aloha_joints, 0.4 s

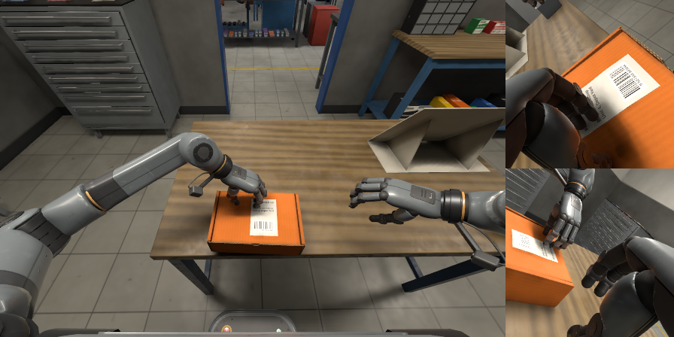R joints -55 70 44 140 129 -45 -58, 361 -275 971, 23 35 -91, 49 76 42, 45, tips 17 16 123, 26 77 124, 6 78 124, -15 78 121. L joints 38 49 -44 105 -93 68 136, 429 19 897, 0 0 -100, 3 100 0, 40, tips 17 -19 124, 26 -74 124, 6 -76 125, -15 -75 121. Torso joints 637. Base. Head 0 49. Camera 126 -1 1389, 66 0 -75, 0 -100 0
[0.672, 0.854, -0.775, 1.828, -1.626, 1.181, 2.366, 0.42, 0.017, -0.019, 0.124, 0.026, -0.074, 0.124, 0.006, -0.076, 0.125, -0.015, -0.075, 0.121, -0.952, 1.226, 0.771, 2.440, 2.250, -0.777, -1.012, 0.47, 0.017, 0.016, 0.123, 0.026, 0.077, 0.124, 0.006, 0.078, 0.124, -0.015, 0.078, 0.121, 0.637, 0.000, 0.000, 0.000, 0.001, 0.850]

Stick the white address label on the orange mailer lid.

[0.719, 0.835, -0.783, 1.832, -1.628, 1.223, 2.431, 0.42, 0.017, -0.019, 0.124, 0.026, -0.075, 0.124, 0.006, -0.076, 0.127, -0.015, -0.075, 0.121, -0.954, 1.222, 0.773, 2.440, 2.251, -0.779, -1.013, 0.47, 0.017, 0.015, 0.123, 0.027, 0.077, 0.124, 0.006, 0.077, 0.125, -0.016, 0.078, 0.121, 0.636, 0.000, 0.000, 0.001, 0.002, 0.850]
